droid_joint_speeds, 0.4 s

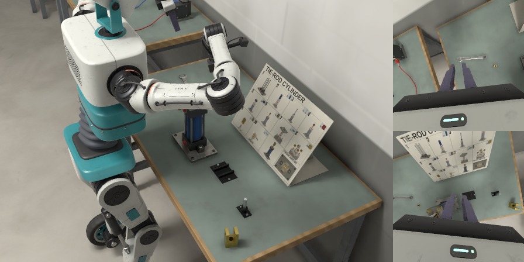R joints 121 54 -101 126 -81 85 94, 407 -200 334, 26 2 -96, -37 -92 -12, 23. L joints 102 73 -88 116 -98 90 30, 468 368 310, 33 10 -94, -18 -97 -16, 23. Torso joints 385. Base. Camera -292 -1310 1278, 35 68 -65, 89 -45 1

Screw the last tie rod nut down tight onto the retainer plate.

[-0.06, 0.51, -0.09, -0.11, -0.32, 0.13, -1.39, 0.82, 0.00, 0.00, 0.00, 0.00, 0.00, 0.00, 0.00, 0.82, 0.002, 0.000, 0.000, 0.000]
